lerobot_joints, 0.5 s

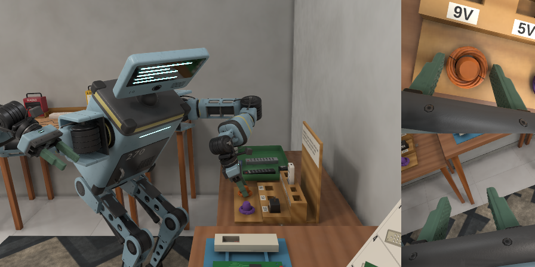R joints 130 131 -57 133 129 -63 -18, 336 -449 320, 73 32 -60, 40 -92 1, 50. L joints 132 32 -106 118 64 -89 -55, 520 156 32, 35 24 -91, 57 -82 0, 62. Torso joints 190. Base. Camera 1185 -879 643, -62 73 -29, 77 63 -5
{"right_j1.pos": 130.1, "right_j2.pos": 131.0, "right_j3.pos": -57.0, "right_j4.pos": 132.7, "right_j5.pos": 128.8, "right_j6.pos": -62.8, "right_j7.pos": -17.8, "right_grip.pos": 46, "left_j1.pos": 132.4, "left_j2.pos": 31.6, "left_j3.pos": -106.3, "left_j4.pos": 118.5, "left_j5.pos": 63.7, "left_j6.pos": -89.5, "left_j7.pos": -55.5, "left_grip.pos": 57, "t1.pos": 190.3, "forward.pos": 0.0, "left.pos": 0.0, "turn_left.pos": 0.0}

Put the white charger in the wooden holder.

{"right_j1.pos": 130.1, "right_j2.pos": 131.0, "right_j3.pos": -56.9, "right_j4.pos": 132.7, "right_j5.pos": 128.8, "right_j6.pos": -62.9, "right_j7.pos": -17.8, "right_grip.pos": 46, "left_j1.pos": 135.9, "left_j2.pos": 39.3, "left_j3.pos": -100.8, "left_j4.pos": 126.8, "left_j5.pos": 71.3, "left_j6.pos": -91.3, "left_j7.pos": -43.4, "left_grip.pos": 48, "t1.pos": 190.1, "forward.pos": 0.0, "left.pos": 0.1, "turn_left.pos": 0.0}
